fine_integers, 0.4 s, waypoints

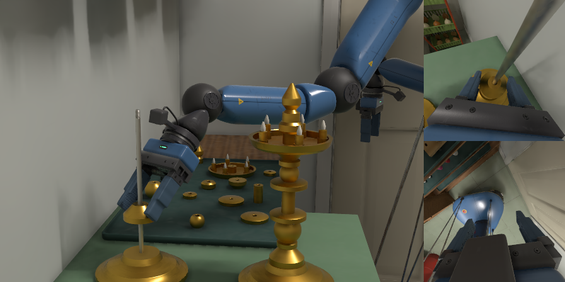R 272 -215 843, 0 0 -100, 0 -100 0, 94. L 388 831 902, 14 69 -71, 98 -20 0, 57. Base. Camera -180 1589 1230, 48 -85 -22, -87 -49 0
27207,-21474,84283,31410,-1,-9,9400,38831,83126,90233,-19531,-15989,-8132,5670,0,0,0

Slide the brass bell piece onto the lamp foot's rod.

27200,-21533,84286,31416,0,-4,9400,38829,83029,84326,-19525,-15971,-8147,4581,7,3,0
